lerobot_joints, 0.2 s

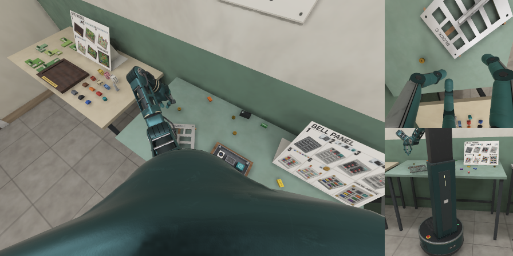R joints -19 42 70 -43 -111 -100, 577 93 1030, 0 0 -100, -20 98 0, 56, tips 0 -15 152, 70 40 153, -12 7 152. Torso joints 788. Base. Head -7 62. Camera 91 -7 1664, 47 -6 -88, -12 -99 0
{"j1.pos": -18.5, "j2.pos": 42.4, "j3.pos": 69.7, "j4.pos": -43.3, "j5.pos": -111.2, "j6.pos": -99.7, "grip.pos": 38, "thumb_x.pos": 0.0, "thumb_y.pos": -14.5, "thumb_z.pos": 152.4, "index_x.pos": 69.8, "index_y.pos": 40.3, "index_z.pos": 152.8, "middle_x.pos": -11.9, "middle_y.pos": 6.9, "middle_z.pos": 152.3, "t1.pos": 788.0, "forward.pos": 0.0, "left.pos": 0.0, "turn_left.pos": 0.0, "pan.pos": -6.7, "tilt.pos": 62.0}

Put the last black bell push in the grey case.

{"j1.pos": -18.5, "j2.pos": 42.0, "j3.pos": 70.6, "j4.pos": -43.4, "j5.pos": -111.5, "j6.pos": -100.1, "grip.pos": 38, "thumb_x.pos": 0.0, "thumb_y.pos": -14.4, "thumb_z.pos": 152.4, "index_x.pos": 69.9, "index_y.pos": 40.2, "index_z.pos": 152.0, "middle_x.pos": -11.3, "middle_y.pos": 6.4, "middle_z.pos": 152.4, "t1.pos": 788.0, "forward.pos": 9.3, "left.pos": -0.4, "turn_left.pos": -4.9, "pan.pos": -6.7, "tilt.pos": 62.0}
